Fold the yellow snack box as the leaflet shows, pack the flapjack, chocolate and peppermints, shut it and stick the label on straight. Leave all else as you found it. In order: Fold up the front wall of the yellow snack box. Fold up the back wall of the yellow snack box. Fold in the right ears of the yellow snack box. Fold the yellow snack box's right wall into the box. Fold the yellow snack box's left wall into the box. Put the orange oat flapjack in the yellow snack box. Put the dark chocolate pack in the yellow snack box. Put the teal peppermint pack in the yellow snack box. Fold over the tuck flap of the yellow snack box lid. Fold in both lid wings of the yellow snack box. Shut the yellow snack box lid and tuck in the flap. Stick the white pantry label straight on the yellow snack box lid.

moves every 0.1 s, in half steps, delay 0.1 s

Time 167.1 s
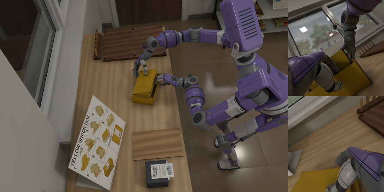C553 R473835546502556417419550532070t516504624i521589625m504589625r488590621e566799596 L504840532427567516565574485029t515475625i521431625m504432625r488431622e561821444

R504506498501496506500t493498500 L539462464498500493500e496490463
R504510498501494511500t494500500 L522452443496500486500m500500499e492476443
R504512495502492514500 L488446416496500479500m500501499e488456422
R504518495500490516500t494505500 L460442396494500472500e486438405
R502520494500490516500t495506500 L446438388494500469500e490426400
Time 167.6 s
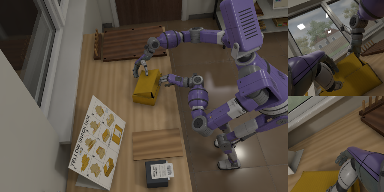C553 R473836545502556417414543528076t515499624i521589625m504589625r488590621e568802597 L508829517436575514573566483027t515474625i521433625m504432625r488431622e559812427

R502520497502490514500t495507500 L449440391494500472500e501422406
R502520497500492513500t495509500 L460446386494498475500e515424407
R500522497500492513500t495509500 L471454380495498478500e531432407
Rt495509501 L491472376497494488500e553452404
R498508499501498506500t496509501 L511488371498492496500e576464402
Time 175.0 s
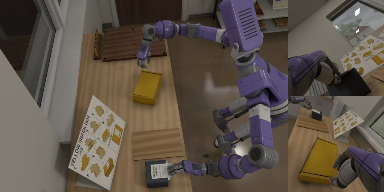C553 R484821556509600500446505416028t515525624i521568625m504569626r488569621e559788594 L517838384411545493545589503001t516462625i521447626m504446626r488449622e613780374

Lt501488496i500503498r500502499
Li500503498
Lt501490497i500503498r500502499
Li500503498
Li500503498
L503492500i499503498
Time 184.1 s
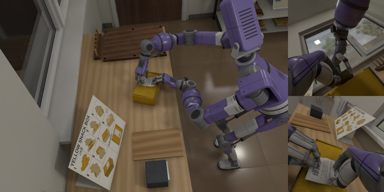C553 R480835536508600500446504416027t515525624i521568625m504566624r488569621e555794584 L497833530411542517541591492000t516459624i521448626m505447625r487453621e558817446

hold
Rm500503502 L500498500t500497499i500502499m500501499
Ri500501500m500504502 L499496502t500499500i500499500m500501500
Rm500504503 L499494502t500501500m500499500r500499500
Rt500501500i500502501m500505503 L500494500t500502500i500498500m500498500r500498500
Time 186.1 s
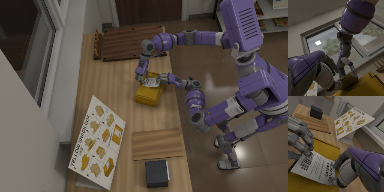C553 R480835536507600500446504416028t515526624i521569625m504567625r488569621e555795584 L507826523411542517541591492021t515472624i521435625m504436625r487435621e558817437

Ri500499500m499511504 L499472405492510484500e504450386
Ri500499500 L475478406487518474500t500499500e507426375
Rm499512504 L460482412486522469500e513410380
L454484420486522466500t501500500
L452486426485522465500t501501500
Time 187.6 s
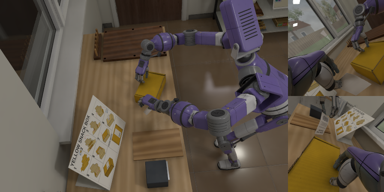C553 R480835536507600500446503416027t515526624i521568625m504568625r488569621e555795585 L485817471471592525571538441022t515472625i521435625m504435625r487435621e565750399

hold
Rm500514504 Lt500499499
hold
L496504502
Rm499514505
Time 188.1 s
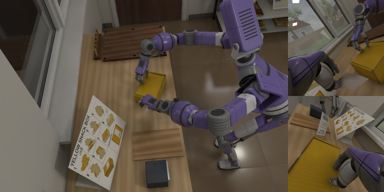C553 R480835536507600500446504416027t515526624i521568625m504568625r488569621e555795585 L485817471471593524571538441021t515471624i521435625m504435625r487435621e565749400

hold
hold
hold
R506518499m499515505 Lt500501500
R517514498
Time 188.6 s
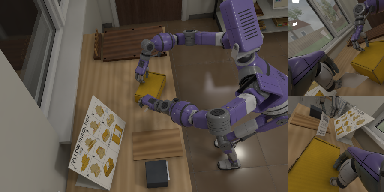C553 R481835536507600500446504416027t515526624i521568625m504568625r488569621e555795585 L485817471471593524571538441021t515472624i521435625m504435625r487435621e565750400

R526514493501502496500
R533514488 L497502500
R536512490m501510503
R536512490502500494500m501507502 Lt500500501
R534512489502502494500m502503501
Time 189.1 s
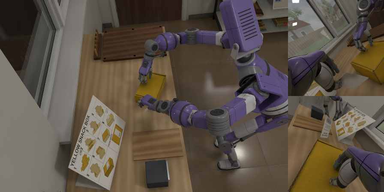C553 R487834534506600500444503417032t515526624i521568625m502578628r488569621e559797590 L485817471471593524571538441022t515472624i521435625m504435625r487435621e565750400

R534512489m502500501
R535510492m502497500 Lt501499500
R535510492501502496500m502495500
R533508491m501494499
R532506492m501494499
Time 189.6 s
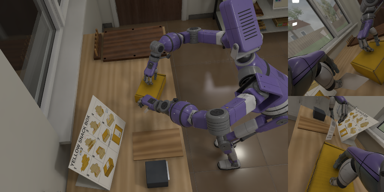C553 R496835531507600500443504418030t515526624i521568625m505574627r488569621e563799594 L485817471471593524571538441022t515472625i521435625m504435625r487435621e565750400

R532506492m500495499 Lt500499499
R532506492501502498500
R532504492m500498499
R532504489500502497500
R525504491500502497500 Lt499501500
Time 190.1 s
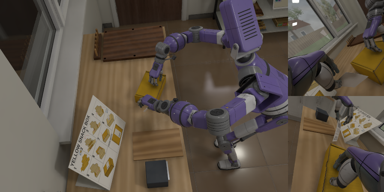C553 R504836529508600500442505419027t515526624i521568625m505568625r488569621e567800598 L485817471471593524571538441021t516471624i521435625m504435625r487435621e565750400

Rm499500500
hold
R502502501
Rm500501500
Lt500500501
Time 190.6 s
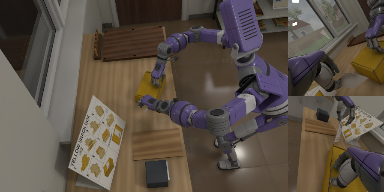C553 R505836528509600500441505419027t515526624i521568625m504568625r488569621e567800598 L485817471471593524571538441021t515472624i521435625m504435625r487435621e565750400

R499490502 L503492502500498503500
R496466502m500501501 L505474504503490512500
R490446510 L507458508505484522500
R480444528 L507450511506478528500
R471458546m500499500 L510456523506478531500
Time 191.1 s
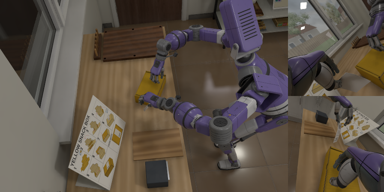C553 R503827531509600500441505419028t515526624i521568625m504569626r488569621e566796598 L486809473457587523571549450021t515472625i521435625m504435625r487435621e569761392

R463474563e503474510 L516472541507476533500
R462488570 L519490556508476532500t500500499
R461492571 L522502569508478532500
R465494564500502500500 L526512574508478532500e447566563
R469492552 L526512577507478533500t500501500e443564578
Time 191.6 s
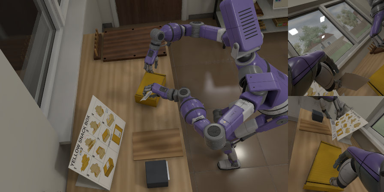C553 R494822549509600499441505419027t515526624i521568625m504568626r488569621e566791600 L490806486429569515563571469021t515472624i521435625m504435625r487435621e562778400

R479496537 L528516581507476533500e444570593
R492498517 L528524584508476532500e450576608
R499500504 L528532586506478531500e461578620
L530542590506478531500e474578633
L532546592506478531500
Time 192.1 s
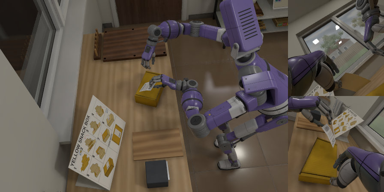C553 R491821554509600500441505420027t515526624i521568625m504568626r488569621e565790600 L496811508410545502544589486022t515472624i521435625m504435625r487435621e550798429

L530550590506480528500e516588631
L528546584504482524500e539594615
L523538567504486521500t501500500e547580591
L517528546503490515500e541556564
L507514521t500499500e522526527
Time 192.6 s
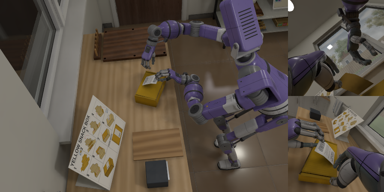C553 R491822554509600500441505420027t515526624i521568625m504568626r488569621e565790600 L503821527404525489526597496022t515472624i521435625m504435625r487435621e559819457

hold
hold
hold
R500500500
Lt500500501
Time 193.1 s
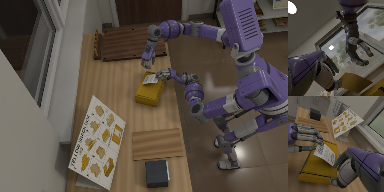C553 R491822554509600500441505420027t515526624i521568625m504568626r488569621e565790600 L503822527404525489525597496021t515471624i521435625m504435625r487435621e560820457

L500498500
hold
hold
hold
Lt500500499
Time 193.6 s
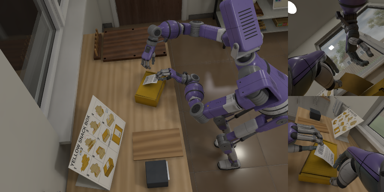C553 R491822554509600500441505420027t515526624i521568625m504568626r488569621e565790600 L503822527404525489525597496021t515471625i521435625m504435625r487435621e560820457

hold
L501502498t500501499
L500512497
L500522497500500503500e516516500
L501526498e520522501
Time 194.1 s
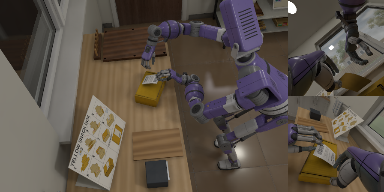C553 R491821554509600500441505420027t515526624i521568625m504568626r488569621e565790600 L503824527404524489525597496022t515472624i521435625m504435625r487435621e561821457

L504524498e519520502
L503514500
L500506500
Lt500499501
hold
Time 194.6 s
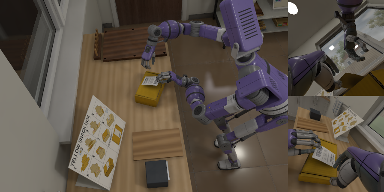C553 R491822554509600500441505420027t515526624i521568625m504568626r488569621e565790600 L503827527403524489524597496022t515472624i521435625m504435625r487435621e564824457

hold
hold
R494508475 L500504500499500494500
R489518450 L502508501497500490500
R485528429 L501510498496500489500
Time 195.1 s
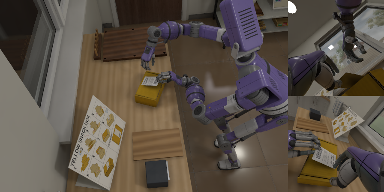C553 R490823549509600500441505420027t515526624i521568625m504568626r488569621e563791597 L504828527404527489528596495021t515471625i521435625m504435625r487435621e564824457

R484532421 L501510498496500489500t500500499
R487538436 L500510500497500488500
R491540460 L500510500496500489500t499501499
R495536483 L500506500498500493500
R499532494
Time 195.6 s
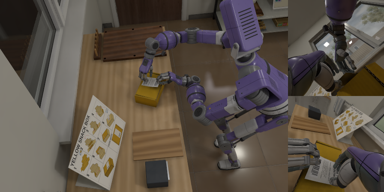C553 R487833535509600500441505420027t515526624i521568625m504568626r488569621e559796589 L504831527407535487536593492022t515472624i521435625m504435625r487435621e564825456

R500524500
R500518500 Lt500500501
R502518501m500502501 L500500500
hold
Rm500504502
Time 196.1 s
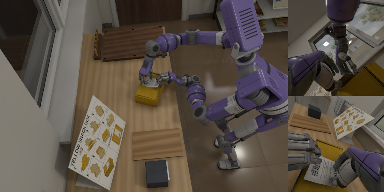C553 R486835534507600499441504420026t515526624i521567625m504565624r488569621e559798589 L504831527407536487537593493022t515472625i521435625m504435625r487435621e564825456

Rm500505503
Ri500501501m500506503 Lt501499500
L497500500498500496500
Ri500502501m500507503 L497500500494500488500
Rm500508503 L496500502494500482500
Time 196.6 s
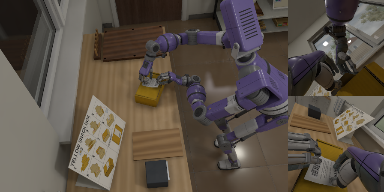C553 R486835534507600499440503420026t515526624i521568625m504566624r488569621e559798589 L504831527409539487540591491021t515471625i521435625m504435625r487435621e564824456

L496498502493500479500
Rm500509503 L496498502495500478500
L496500502493500479500t500500499
Rm500509504 L496500502493500479500t500501499e492490501
Rm500510504 L496500502493500479500
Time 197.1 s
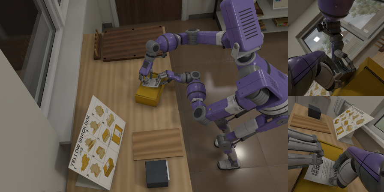C553 R487835534507600499440503420026t515526624i521568626m504566624r488569621e560798589 L503831527418555484557581486021t515471624i521435625m504435625r487435621e562823455

Rt500499500 L496500502493500479500t500501500
Rm499511504 L499500502493500479500
L500500500495500478500t500499501
R500516503502500497500m499511504 L500500500495500478500
Ri501502500m500512504 L501500498494500482500t500499500
